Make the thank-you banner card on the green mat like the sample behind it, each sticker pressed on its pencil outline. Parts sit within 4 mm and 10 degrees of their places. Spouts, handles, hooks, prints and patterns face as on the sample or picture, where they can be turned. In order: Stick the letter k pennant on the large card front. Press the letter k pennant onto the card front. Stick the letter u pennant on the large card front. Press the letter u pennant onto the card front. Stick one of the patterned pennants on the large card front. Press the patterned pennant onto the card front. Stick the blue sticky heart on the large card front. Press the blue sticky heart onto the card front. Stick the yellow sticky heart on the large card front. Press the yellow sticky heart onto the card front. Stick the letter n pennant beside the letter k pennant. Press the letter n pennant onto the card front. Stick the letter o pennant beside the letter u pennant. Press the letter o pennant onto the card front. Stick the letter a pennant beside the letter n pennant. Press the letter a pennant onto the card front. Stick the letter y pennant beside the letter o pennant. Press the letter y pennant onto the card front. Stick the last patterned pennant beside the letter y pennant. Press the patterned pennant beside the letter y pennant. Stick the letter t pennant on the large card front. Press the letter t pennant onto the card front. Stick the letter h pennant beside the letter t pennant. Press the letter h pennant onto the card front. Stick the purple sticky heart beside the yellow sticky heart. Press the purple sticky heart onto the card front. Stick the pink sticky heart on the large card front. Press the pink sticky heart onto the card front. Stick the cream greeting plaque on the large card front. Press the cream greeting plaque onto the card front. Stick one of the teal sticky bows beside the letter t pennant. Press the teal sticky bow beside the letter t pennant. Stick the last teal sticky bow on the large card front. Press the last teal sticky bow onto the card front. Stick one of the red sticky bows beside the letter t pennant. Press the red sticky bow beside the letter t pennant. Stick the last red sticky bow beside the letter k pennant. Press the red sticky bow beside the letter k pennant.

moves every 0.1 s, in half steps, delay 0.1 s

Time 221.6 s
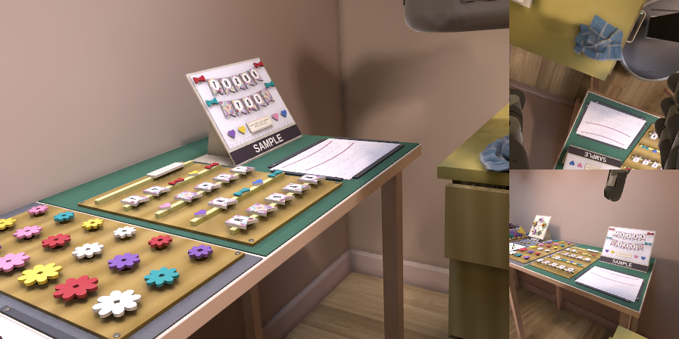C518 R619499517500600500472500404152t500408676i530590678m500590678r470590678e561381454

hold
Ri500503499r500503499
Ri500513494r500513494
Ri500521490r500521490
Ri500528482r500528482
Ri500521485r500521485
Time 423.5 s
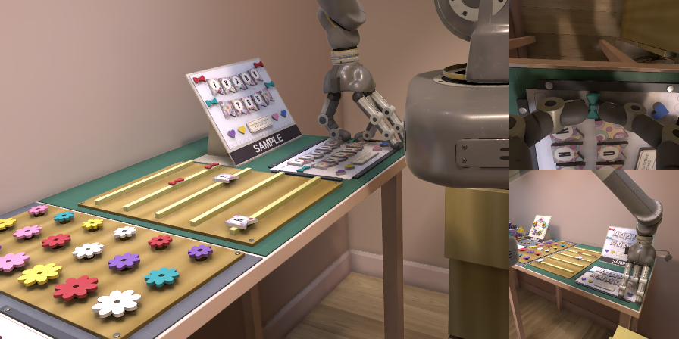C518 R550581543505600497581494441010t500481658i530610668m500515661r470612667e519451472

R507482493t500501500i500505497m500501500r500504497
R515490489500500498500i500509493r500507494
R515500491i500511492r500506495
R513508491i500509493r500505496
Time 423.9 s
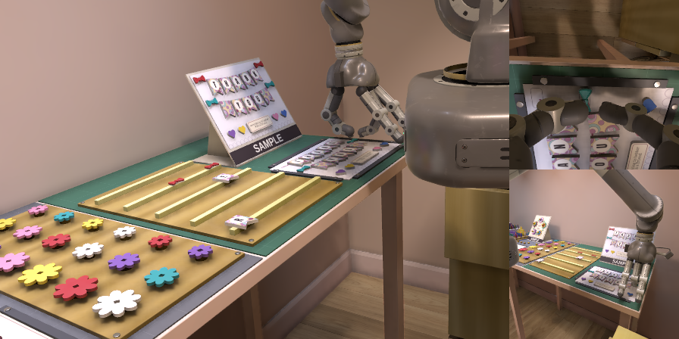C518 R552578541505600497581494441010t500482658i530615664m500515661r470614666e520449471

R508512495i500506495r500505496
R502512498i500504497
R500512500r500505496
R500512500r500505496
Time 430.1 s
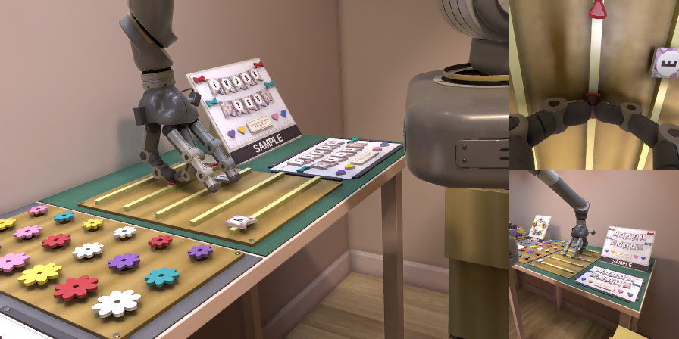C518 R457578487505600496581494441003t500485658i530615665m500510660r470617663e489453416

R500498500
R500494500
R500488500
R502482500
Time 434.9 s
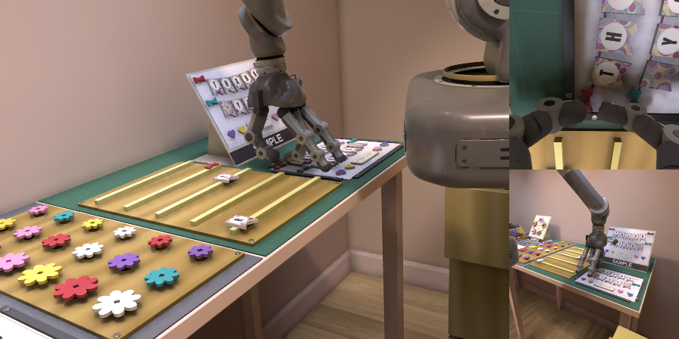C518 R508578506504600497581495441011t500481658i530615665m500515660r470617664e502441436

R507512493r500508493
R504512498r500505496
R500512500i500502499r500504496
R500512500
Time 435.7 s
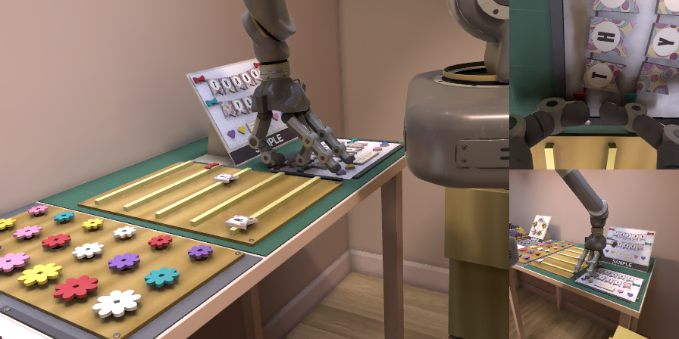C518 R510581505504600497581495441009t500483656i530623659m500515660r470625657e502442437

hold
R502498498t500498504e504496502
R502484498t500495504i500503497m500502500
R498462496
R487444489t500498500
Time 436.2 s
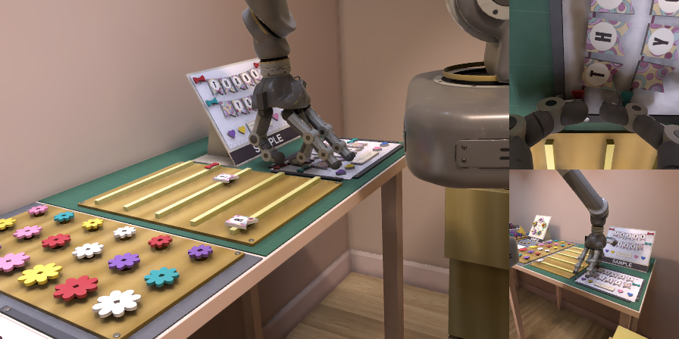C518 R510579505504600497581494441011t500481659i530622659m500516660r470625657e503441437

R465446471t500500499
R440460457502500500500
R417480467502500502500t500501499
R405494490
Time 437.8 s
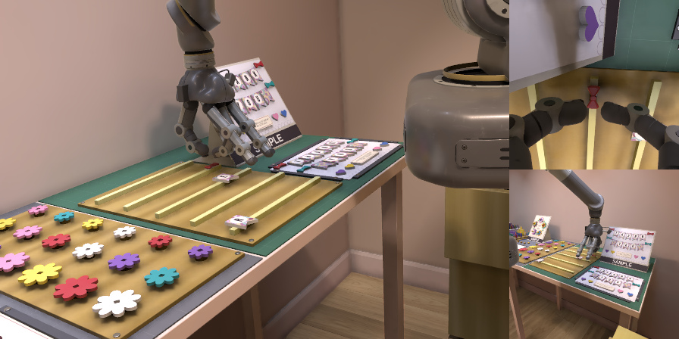C518 R472573508500600500581500441014t500480658i530622659m500517660r470625657e494448429

R500522500
R500518500
R500512500
R500508500
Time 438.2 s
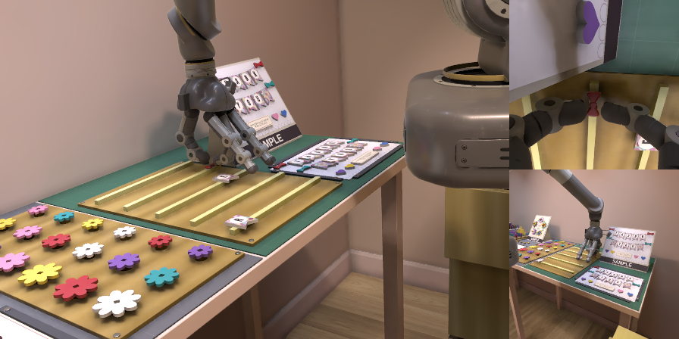C518 R472577508500600500581500441014t500480658i530622659m500517660r470625657e492451430

hold
hold
Rt500505500i500502498m500495500
hold
Rt500505500m500495500
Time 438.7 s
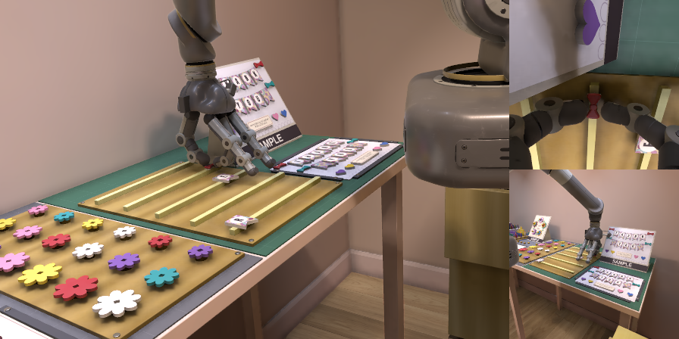C518 R472578508500600500581500441013t500481658i530622659m500517660r470625657e492451430

Rt500504500m500494500
Rt500504500m500495500
Rt500501500m500495500
Rt500501498i500502498m500497498r500498502
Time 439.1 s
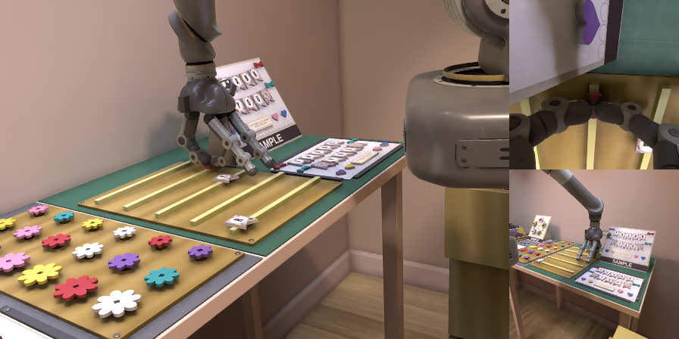C518 R472578508500600500581500441002t500486659i530621660m500511661r470625657e492451430

Ri500499501m500497497r500493506
Ri500498502
Ri500497502m500498498r500492506
Rr500493505
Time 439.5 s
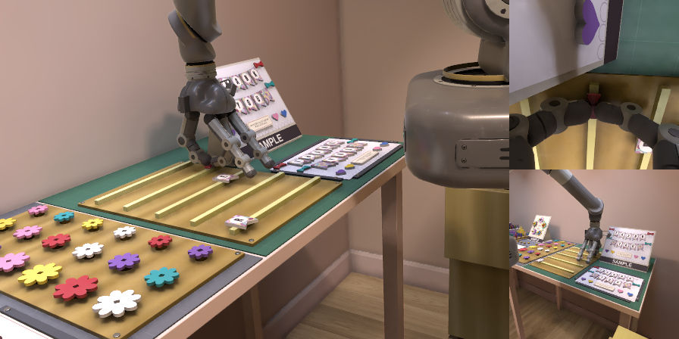C518 R472578508500600500581500441003t500485658i530620662m500510660r470619662e492451430

Ri500498501r500493505
R500496500i500495503
R500494500i500494504
R500490500
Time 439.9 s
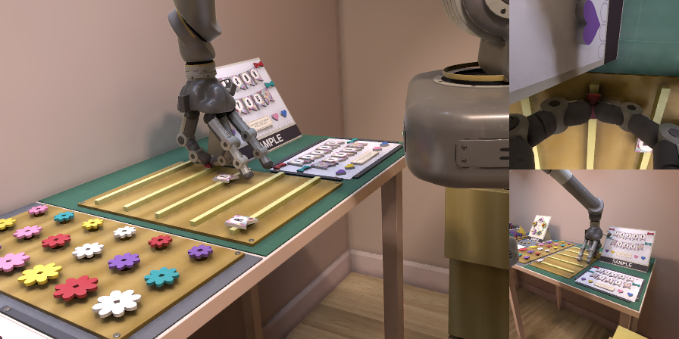C518 R472577508500600500581500441003t500485658i530615665m500511660r470612667e492451430

R502484500
R509470493
R523460484
R547462468
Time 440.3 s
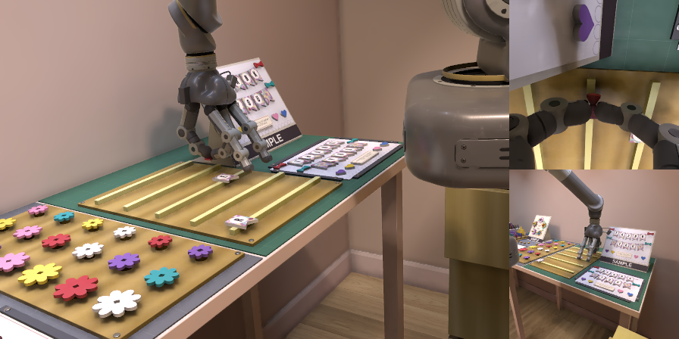C518 R473572507500600500581501441003t500485658i530611667m500511660r470611667e494448428

R572474454
R589486460
R597496482498500498500
R598502520498500496500
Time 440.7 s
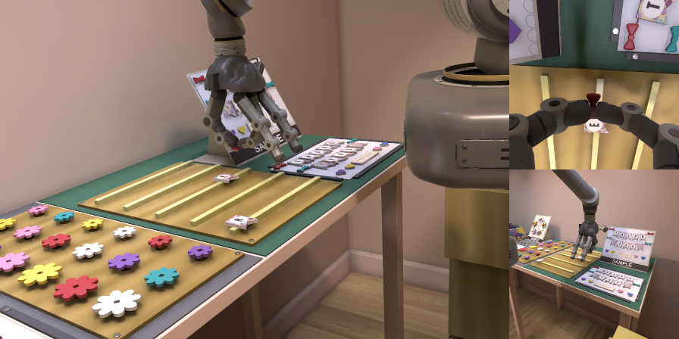C518 R490567498499600501581501441003t500485658i530611667m500511660r470611667e502437423

R591502550498500496500
R582500571498500496500e516504569
R575500580
R570500586498502496500
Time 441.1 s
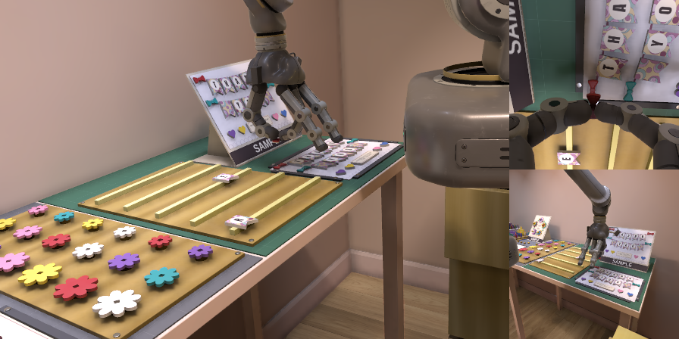C518 R509568510501600499581499441003t500485658i530611667m500511660r470611667e507435433

R564500589
R562502589500500498500
R562504589500498498500
R562508589500500498500
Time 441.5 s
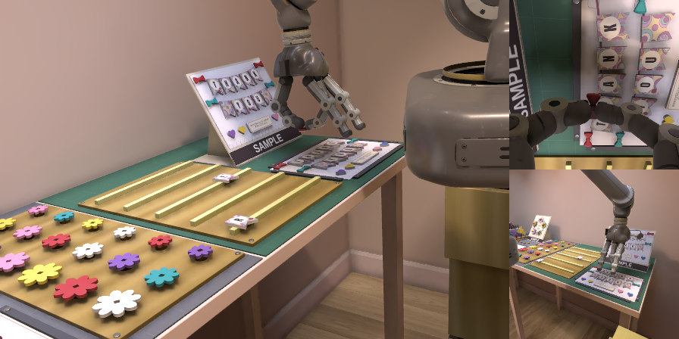C518 R524568530503600497581496441003t500485658i530611667m500511660r470611667e510441450

R560516587500500498500
R551528576
R541538561
R525536536
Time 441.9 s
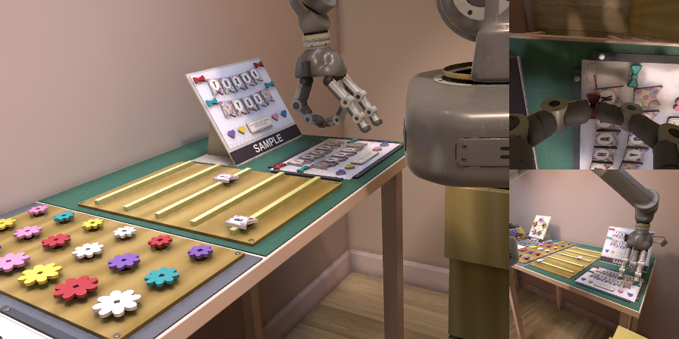C518 R536573548504600496581494442003t500485658i530611667m500511660r470611667e514450467

R509528513502500500500
R500514502
hold
hold
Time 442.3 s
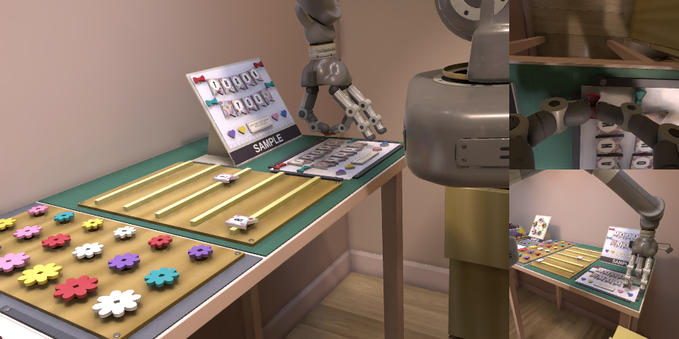C518 R538578551504600497581494442003t500485658i530611667m500511660r470611667e516456473

hold
R500504500
R500510500
R500514500
R500512500
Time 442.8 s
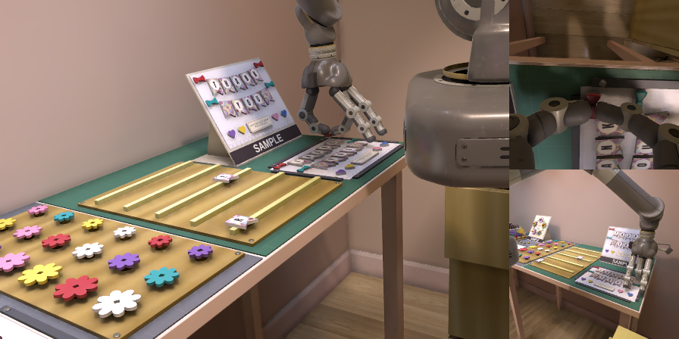C518 R539579551505600497581495441003t500485658i530611667m500511660r470611667e515456473

R500508500
R500504498
R500502498
Rt500501499i500499501
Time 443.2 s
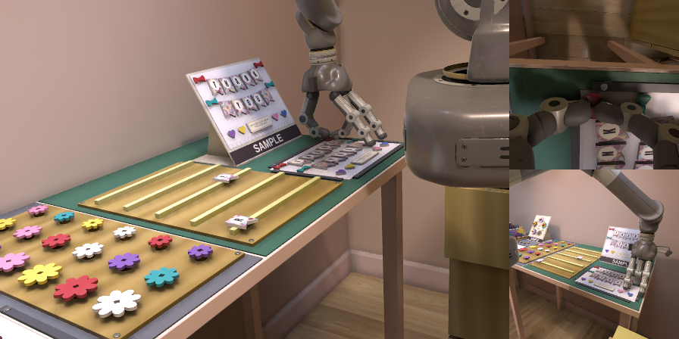C518 R539581551505600497581495441003t500485658i530611667m500511660r470611667e515457473

Rt500501500i500499500m500499500
Rt500499500i500500499m500501500
Rt500497500i500501500m500502500
Rt500496500i500501500m500504500
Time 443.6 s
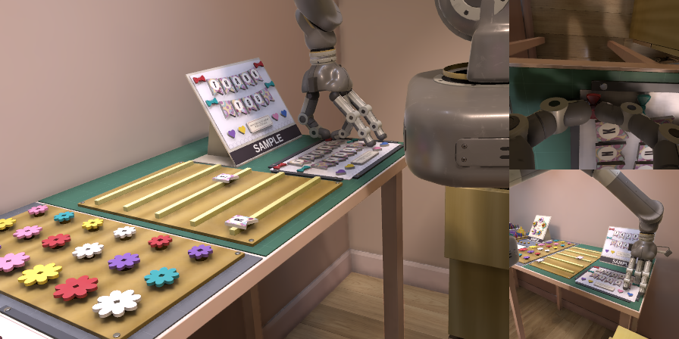C518 R539581551505600497581495441003t500485658i530611667m500511660r470611667e515457473

Rm500503500
hold
hold
Rt500499500
hold
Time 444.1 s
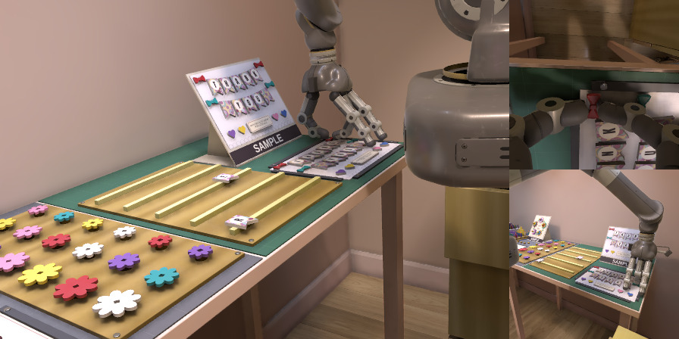C518 R539581551504600497581495441010t500481658i530612667m500514660r470611667e515457473

hold
R500492500t500500501
R502484500500500502500
R507484493500500500500t500501500i500505496m500501500r500505496
R515490489i500509493r500509493
R515500489i500510492r500511492
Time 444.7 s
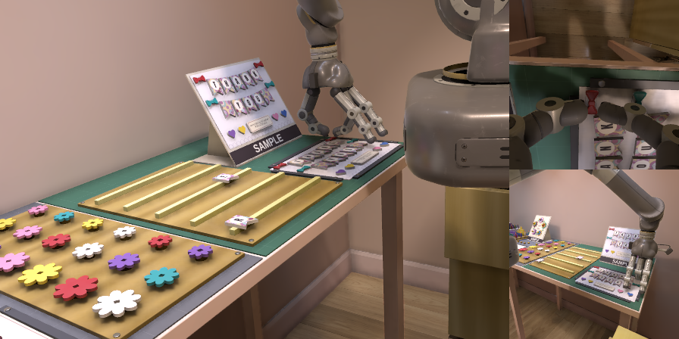C518 R539579551504600497581495441010t500481658i530612667m500514660r470612667e516455473

R513506491i500508494m500501500r500508494
R508510495i500505496r500505496
R502512498r500502498
R500512500i500501499r500504496
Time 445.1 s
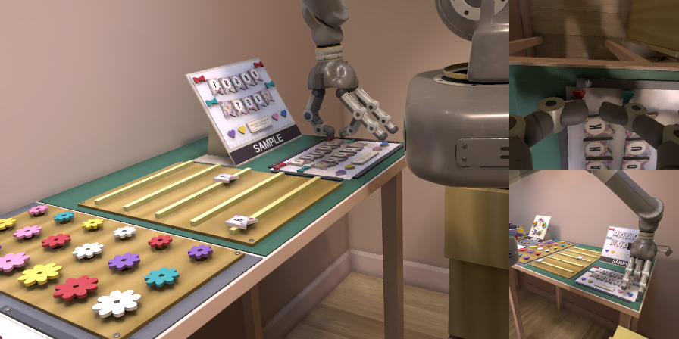C518 R542580549504600497581495441011t500482658i530623658m500515660r470622660e516455472

R500512500i500501499
Rt500500501
R502508498498500498500
R502508498t500499503r500503497
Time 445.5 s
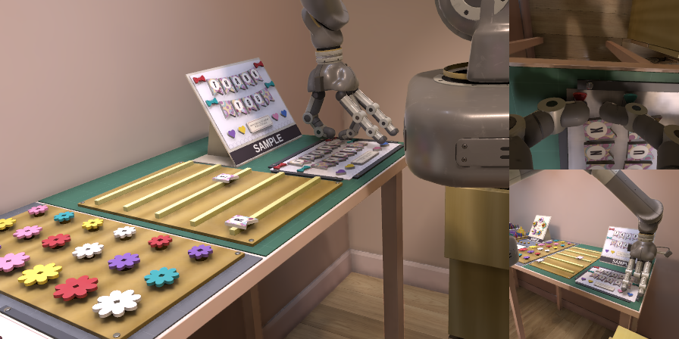C518 R542581549504600498581495442009t500483656i530624657m500516660r470622660e516455473

hold
Rt500498504
R502498498
R502486498t500493504m500505500r500503497
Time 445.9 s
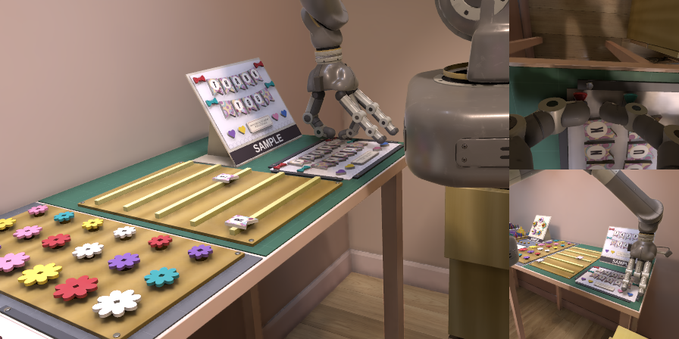C518 R542581549505600497581495442009t500483656i530624657m500516660r470621660e516456473

R502466498t500483503m500513500
R502444498t500479501m500521503
R503426494t500480507m500526516r500503497
R507414489500500502500t500475515m500527517
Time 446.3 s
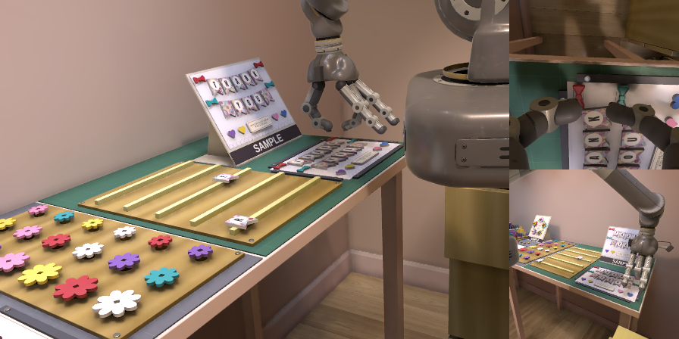C518 R542573549505600497581494442032t500471660i530624657m500526661r470620661e517451470

R514408481t500471515m500528513r500503497
R520410472502500502500t500474510m500521505r500503497
R525416466502500504500m500514501r500503497
R529422459500500504500r500503497
